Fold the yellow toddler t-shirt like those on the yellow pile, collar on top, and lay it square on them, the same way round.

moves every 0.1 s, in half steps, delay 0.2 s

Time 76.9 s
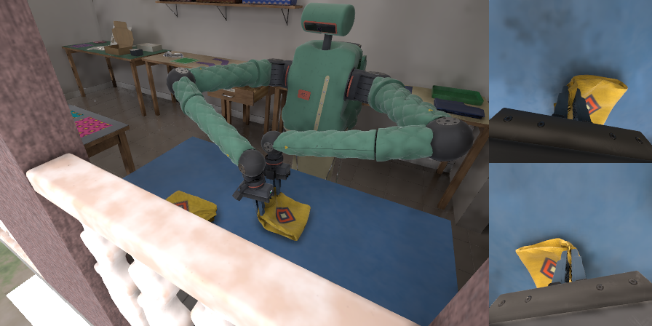C533 R516667420517599497415516551006e437576522 L534667449511599487585484450010e638579407

R506470498504500505500 L508470497
R504480501501500504500 L504482501501500502500
hold
R501494502 L499494503
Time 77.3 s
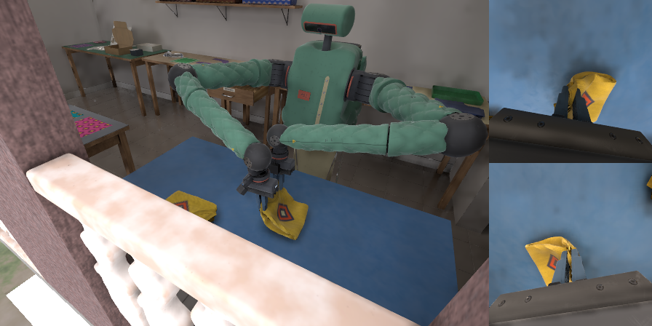C533 R518660419513599500415511551006e440572519 L536660448507599489586489449010e645576407

hold
hold
hold
L501498502501500502500
hold
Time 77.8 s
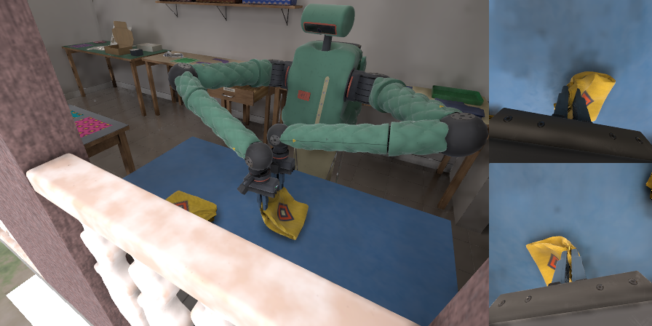C533 R518659419512599500415510551006e440571519 L536660448507599489586489450010e645576407

L501496502
R501494502 L499494503
R501490502 L501490502
R501486502501500502500 L501486502
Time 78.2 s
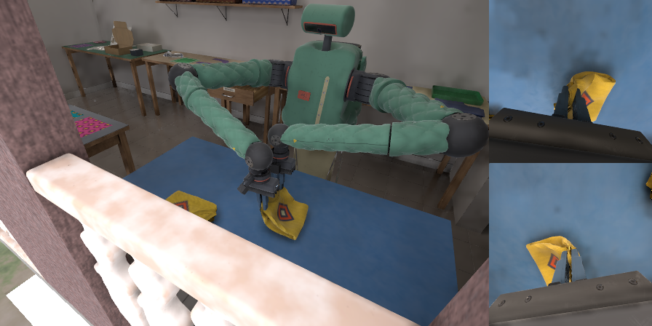C533 R518659419512599500415510551006e440571519 L536660448506599490586490449010e646576407

R501482502 L501482502501500502500
R503476501501500504500 L503476501501500504500
R503470501 L503472501501500504500
R503466501503500503500e514488486 L503468501501502504500
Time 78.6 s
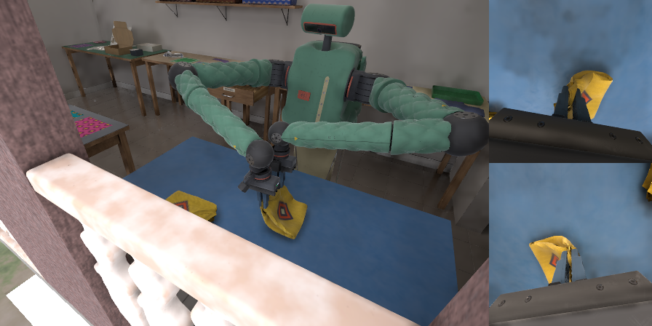C533 R518657419511599500415509551006e441570519 L536657448505599490586491449009e647575407

R500462500503502503500 L503462501501502504500
R501460502504502505500 L503458501502502506500
R499456503502502506500 L502458499504502505500
R498454501502504506500 L502456499504504505500
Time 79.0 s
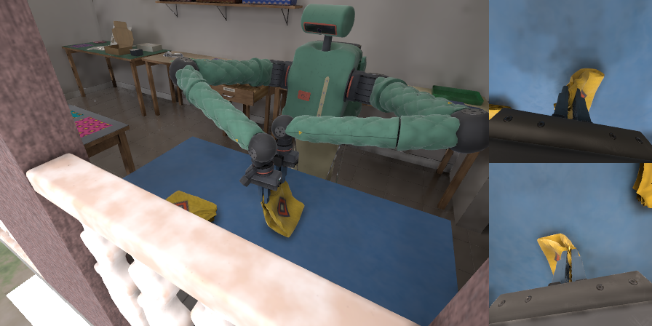C533 R519650419508600502415506552006e442565518 L537650447502600491586494449009e650573408

R498456501504504505500e515482488 L502454499502504506500
R499458503503504503500e514480491 L502456499501504504500
R496458501503506503500 L502458499501506504500
R494464502503506501500 L500464500501506502500
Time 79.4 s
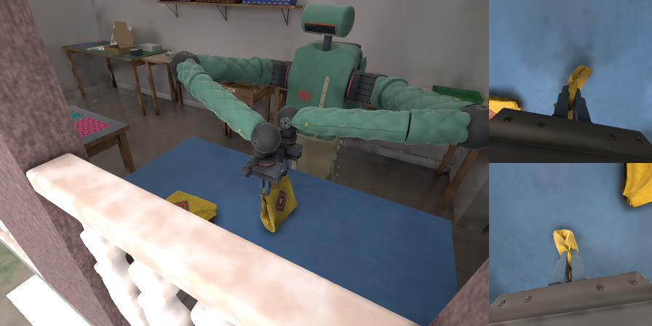C533 R519641419505600505416502554006e444560517 L537641446498600493584499446009e655570408

R492466503501506502500 L499468498500508500500e501490502
R488468507500510500500 L497470499500510500500e501486502
R484470508500514500500 L496470499498514501500e498494501
R476470511502520499500 L493470498498520501500e496500499
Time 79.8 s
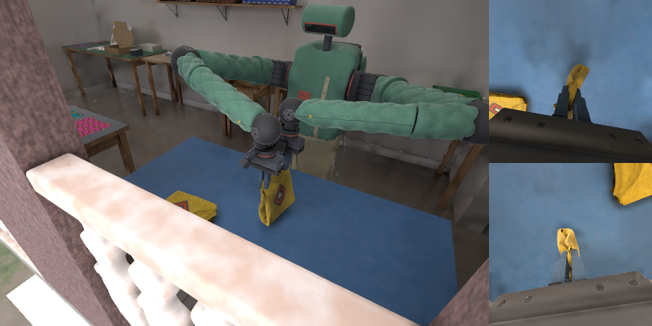C533 R518634418504600505418500558006e445555518 L537634446496600494581500442009e658567409

R469472513502524499500 L490472495500524500500e491504499
R461474516500528500500 L485474493500528500500e493500498
R458476519500532500500 L483476494498532501500
R455478523501534497500 L481478494498534501500
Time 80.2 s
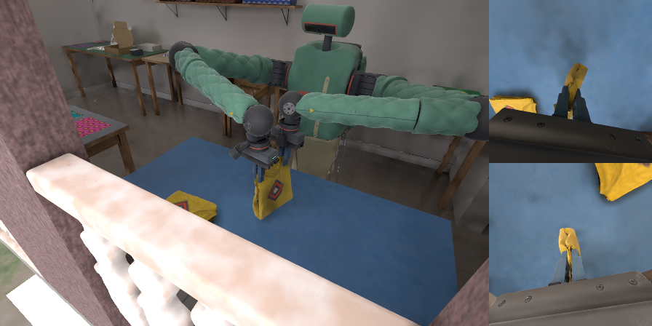C533 R512628420505600506429500570006e442552522 L536628444495600495572500430009e658564409

R453480523501534497500e479498529 L478480493499534503500
R456484525500532500500e482494528 L476484492501534502500
R458486524500532500500e482498528 L475488490500532500500
R461492523500532500500e483506523 L475492490498532501500
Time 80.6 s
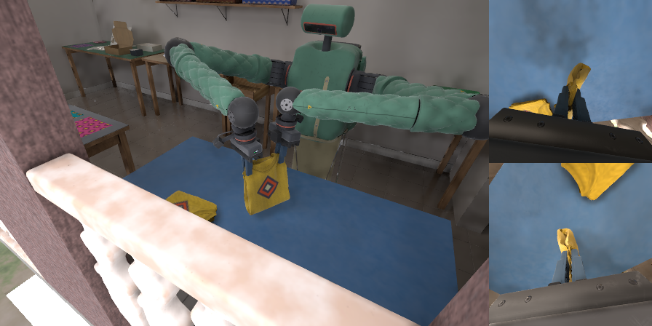C533 R502624425508600504448500585006e437550530 L531624442493600496552500415009e656564409

R459492521500532500500e483506523 L472492489498532501500
R459494521500530500500e484504525 L471494489498530501500
R458496524500530500500e484506525 L469496490498530501500
R458494526500532500500e484504527 L466494489498532501500
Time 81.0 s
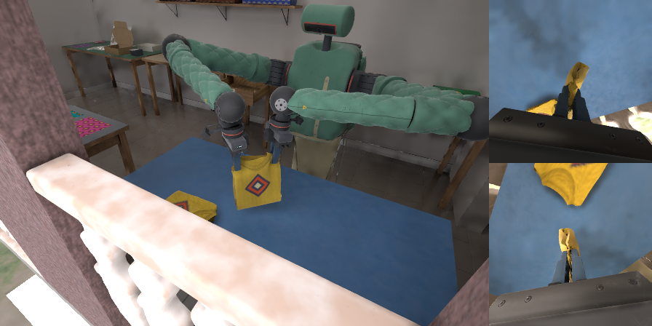C533 R494623429508600502469500595006e432548539 L526623439492600497531500405009e652564409

R456494526498534501500e484504527 L462494488498532501500
R456494526498532501500e483504530 L460496489500532500500
R456496526500532500500e484506527 L457496488498534501500
R456496525500534500500e486506526 L455496487498534501500
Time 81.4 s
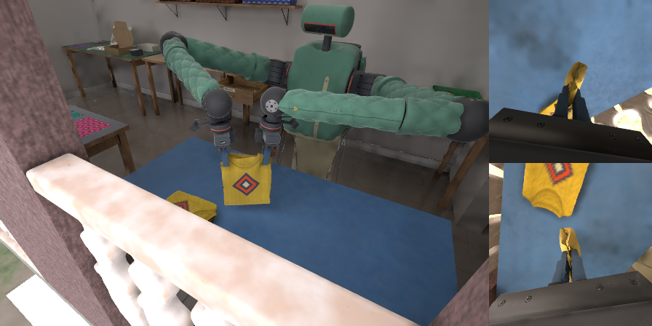C533 R484622434509600500493501600006e428547548 L517623437491600499508499400009e646565409

R458496524499534503500e488504526 L455496489498532501500
R458494526499534503500e487506528 L454496489498534501500
R460494525498534501500e487506528 L453494487499534503500
R464496524498532501500e489506523 L453494487499534503500
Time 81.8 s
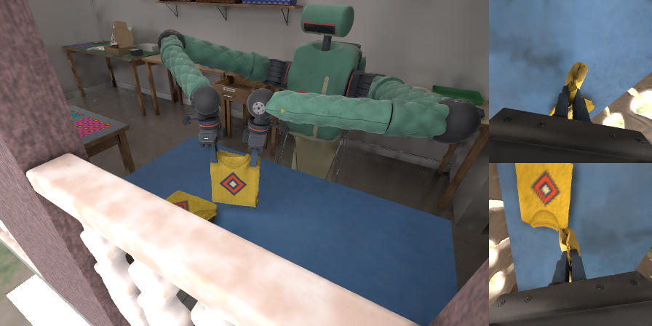C533 R474622439508600497517502598006e424546556 L507623434491600500483499401009e637567409

R466496523498532501500e489508523 L453496487496532501500
R468496522498532501500e492506520 L453498487496532501500
R467496521498534501500e492504520 L453498487496534501500
R471496519498534501500e494504517 L451496488496534501500
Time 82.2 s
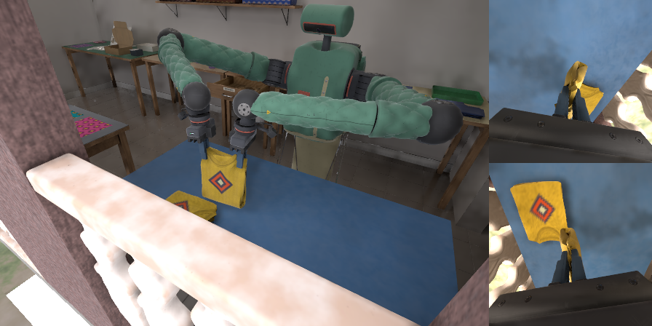C533 R466622444507600494541503591006e421546565 L496622431491600501460497408009e628568410

R473498520498532501500e494504517 L453496487496530501500
R475496520496530501500e494506517 L454498489496530501500
R476494517496532501500e495504515 L452496492496532501500
R476496515496532499500e495504515 L452496492494532502500
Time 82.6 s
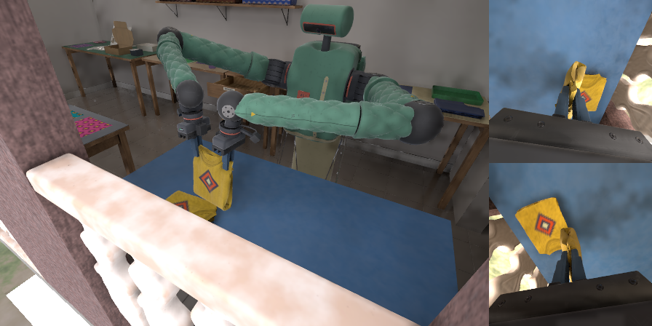C533 R459622448505599490562505579006e420545573 L485622428491600501439496421009e618569411

R476498515494532500500 L450496491494532502500
R476496515494532502500 L448496491492532501500
R478496515494532502500 L449496493492532501500
R481496513494532500500 L450496492492530503500
